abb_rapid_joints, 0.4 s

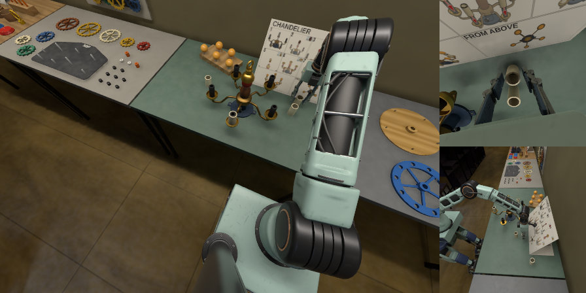R joints -12 62 -18 62 18 59 -11, 671 33 50, 0 1 -100, 7 -100 -1, 50. Torso joints 368. Base. Camera -24 161 682, 40 18 -90, 42 -91 0
MoveAbsJ [-11.6,61.6,-17.5,62.5,18.4,58.6,-10.8], vmax, fine, tool0;
g_MoveTo 49.6;
Set_torso [367.6];
Set_base [0.0,0.0,0.0];

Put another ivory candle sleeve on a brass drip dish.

g_MoveTo 28.7;
